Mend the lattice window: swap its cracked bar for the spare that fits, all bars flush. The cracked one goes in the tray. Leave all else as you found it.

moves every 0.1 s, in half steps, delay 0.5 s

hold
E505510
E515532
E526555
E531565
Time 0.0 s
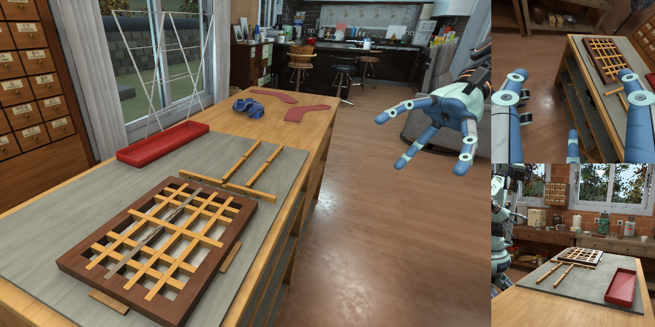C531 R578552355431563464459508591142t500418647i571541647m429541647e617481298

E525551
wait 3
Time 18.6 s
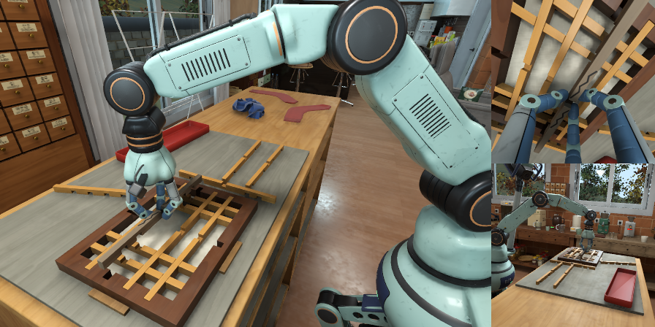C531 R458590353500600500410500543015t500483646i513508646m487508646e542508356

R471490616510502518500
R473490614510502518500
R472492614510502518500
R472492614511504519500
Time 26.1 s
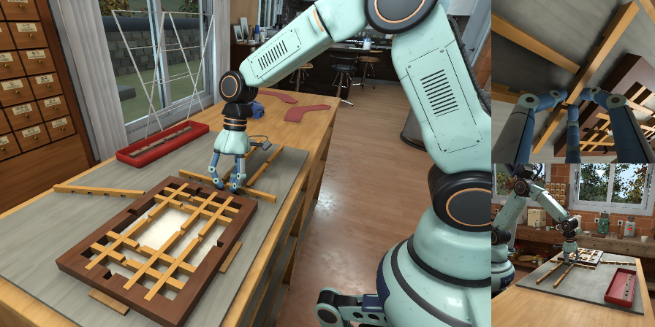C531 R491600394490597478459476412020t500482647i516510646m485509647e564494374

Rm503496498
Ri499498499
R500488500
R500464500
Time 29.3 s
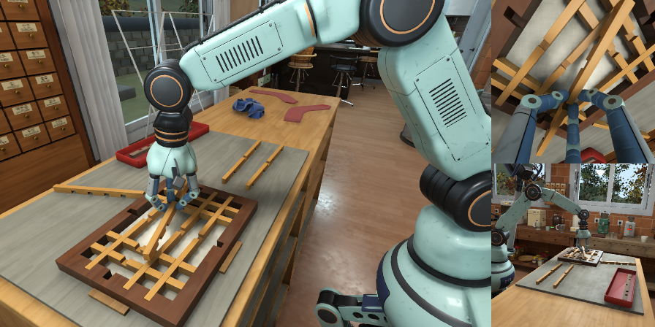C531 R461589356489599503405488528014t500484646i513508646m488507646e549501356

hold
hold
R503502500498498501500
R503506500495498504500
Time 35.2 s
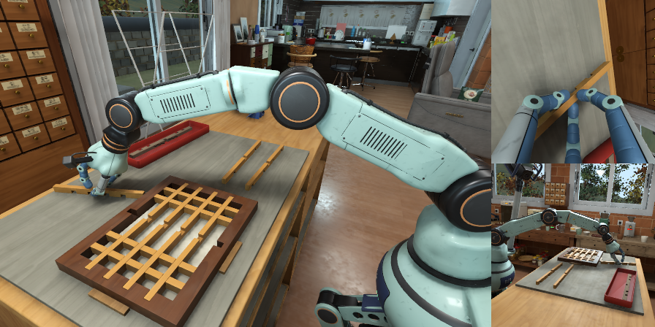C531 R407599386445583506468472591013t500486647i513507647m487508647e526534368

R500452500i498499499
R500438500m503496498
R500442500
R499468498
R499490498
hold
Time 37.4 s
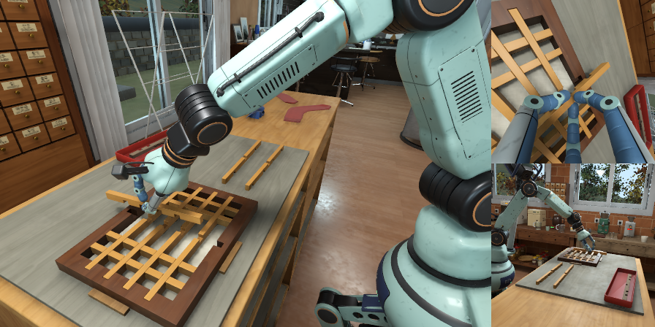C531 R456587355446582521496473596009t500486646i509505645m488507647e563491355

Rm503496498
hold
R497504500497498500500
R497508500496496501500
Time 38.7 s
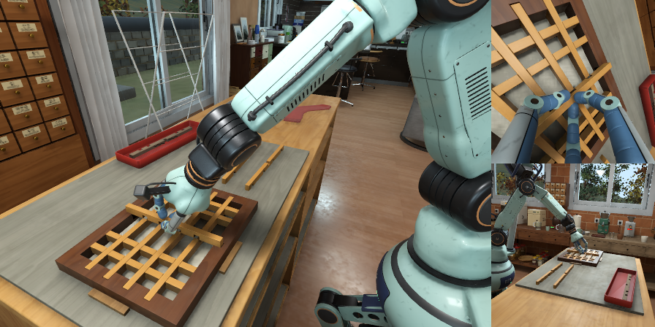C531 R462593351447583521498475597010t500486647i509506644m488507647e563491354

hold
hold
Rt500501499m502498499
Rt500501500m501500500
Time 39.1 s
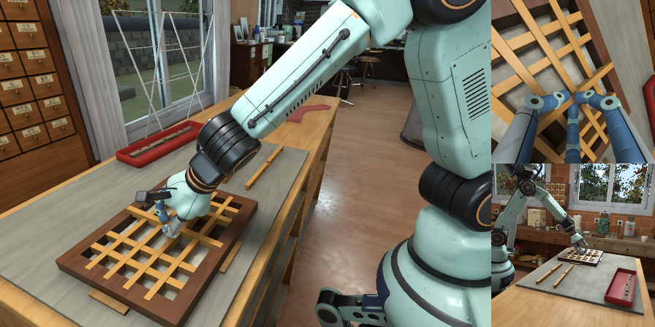C531 R462596351448583521498475597010t500486647i508506644m488507647e562491353

Rt500498500i502501500m498501500
Rt500496500i504502500m496502500
Rt500489500i510506501m490505500
Rt500479500i520511502m479511499
Rm476512499
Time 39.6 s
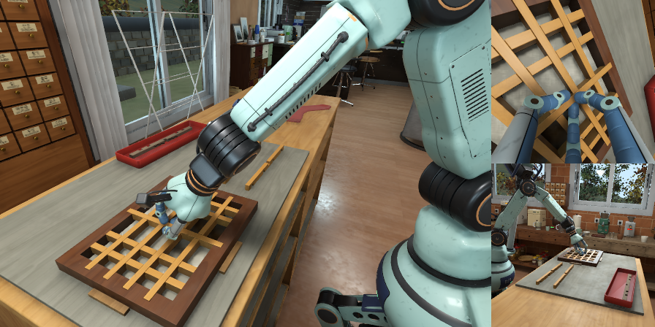C531 R462597351448583521498475597010t500486647i509506645m488508647e562492353

Ri513507501m476510499
Rm480506499
Rm483504500
Rm484502500
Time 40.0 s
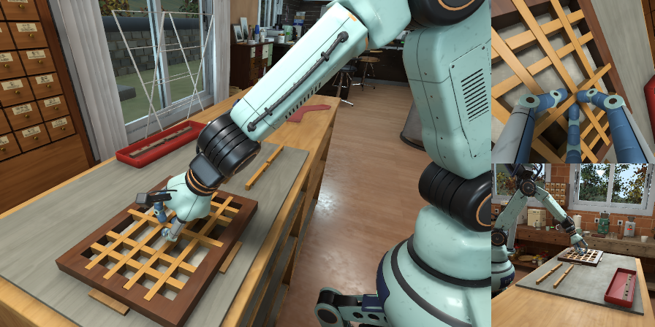C531 R462596351447583521498475597023t500478647i515509645m484511646e562492353

Rt500499500m485501501
R504494502t500501500i499499500m487498502
R503476500t500504499i495497499m498494502
R504454499500498500500t500508498i490494497m508490500
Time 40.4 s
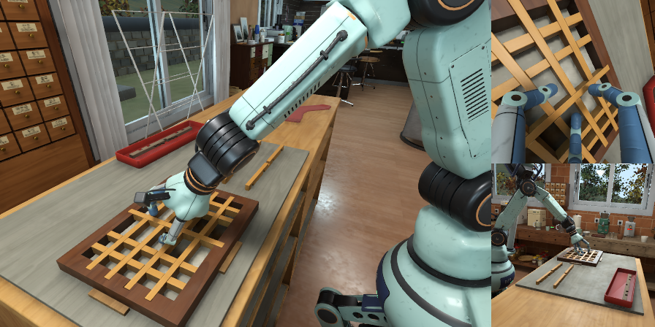C531 R462596351448583521498474597057t500464647i531518647m471523644e562492353

R509438498500494497500t500509498i489494497m515491498
R523432493501486492500t500496501i505503501m503499501
R543432489501474483500
R555434484502466477500i509505502
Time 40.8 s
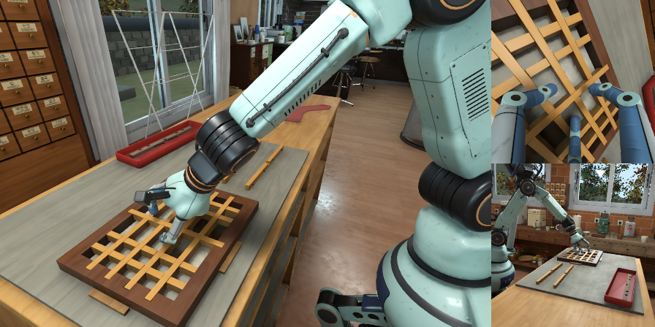C531 R462595351448583521498474597061t500464647i530518647m463524645e563491353

R558438484503464476500
R552446484503466479500m499500500
R541456486501472483500
R527472492501482486500
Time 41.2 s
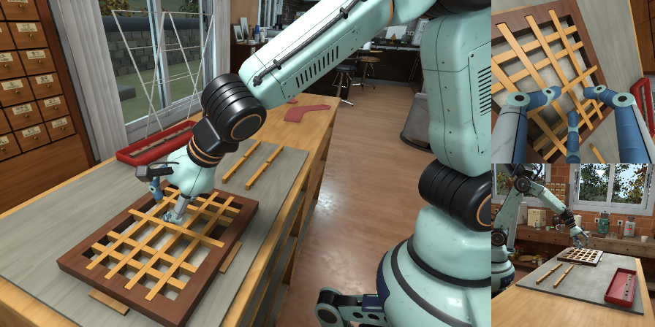C531 R468579350451586516485474595050t500466646i528516646m471517646e574486355

R513488497501492492500
hold
hold
hold
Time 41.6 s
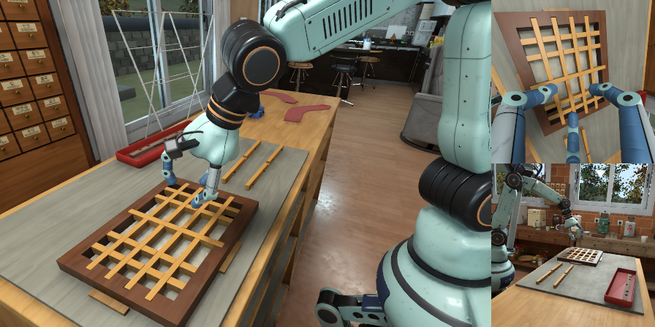C531 R479567346461592507459476588056t500464647i531518646m469518647e584482357

hold
hold
hold
hold
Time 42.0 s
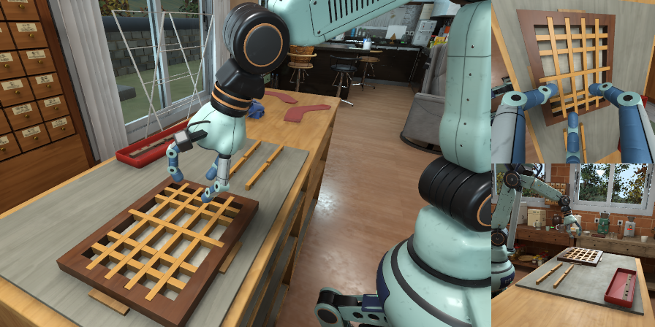C531 R481566346464593506455477586056t500464647i531518647m469518647e585482357

hold
hold
hold
hold
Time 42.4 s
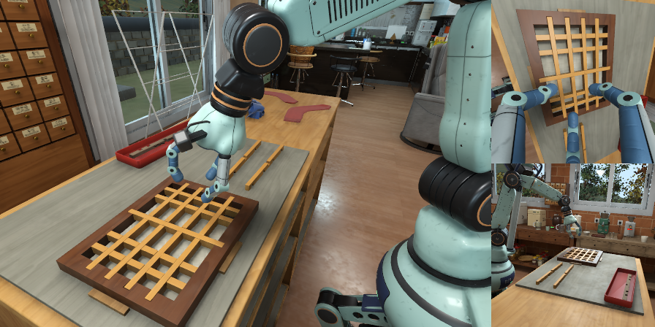C531 R481566346464593506455477586056t500464647i531518647m469518647e585482357

hold
hold
hold
hold
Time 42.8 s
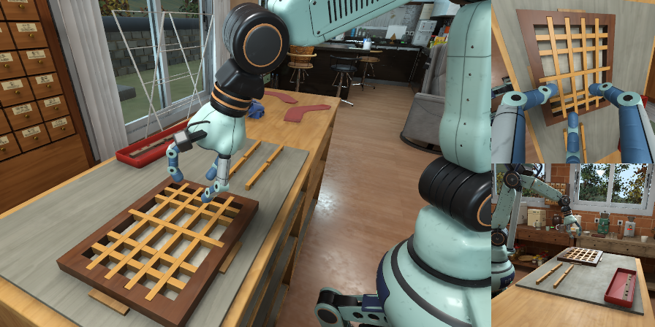C531 R481566346464593506455477586056t500464647i531518647m469518647e585482357

done
